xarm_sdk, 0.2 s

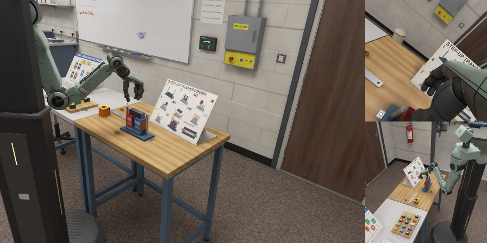R 277 -425 1081, -1 -1 -100, 76 -65 0, 42, tips 19 25 148, 31 86 150, 8 86 150, -13 50 76. Base. Camera -1127 -687 1569, 92 -2 -40, 1 -100 7
arm.set_servo_cartesian([277.3, -425.4, 1080.6, 180.0, 0.7, 49.2])
arm.set_gripper_position(309)
arm.move_thumb(19.4, 25.3, 148.3)
arm.move_index(30.7, 86.3, 150.2)
arm.move_middle(8.3, 86.4, 150.1)
arm.move_ring(-13.2, 49.6, 76.0)
base.move(0.0, 0.0, 0.0)

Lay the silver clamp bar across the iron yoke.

arm.set_servo_cartesian([318.6, -398.6, 1070.8, 180.1, 0.4, 48.7])
arm.set_gripper_position(312)
arm.move_thumb(19.6, 24.9, 148.4)
arm.move_index(30.7, 86.1, 150.2)
arm.move_middle(7.9, 86.7, 150.1)
arm.move_ring(-13.2, 48.7, 79.4)
